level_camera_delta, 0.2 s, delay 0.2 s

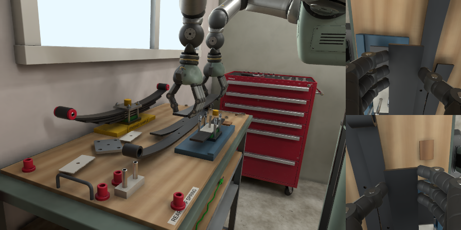R 189 195 1105, 7 99 9, 91 -3 -41, 39, tips 0 -30 144, 23 26 147, 0 26 146, -23 26 146. L 47 195 785, -3 100 -6, -91 0 41, 39, tips 0 30 144, 23 -27 146, 0 -27 146, -23 -27 146. Base. Camera 343, 1 26 97, 100 -5 0

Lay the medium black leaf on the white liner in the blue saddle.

R532499447500500500485t500525491i500485496m500487497r500485496 L533500448500500499485t500475491i500514496m500514496r500514496 B500500500
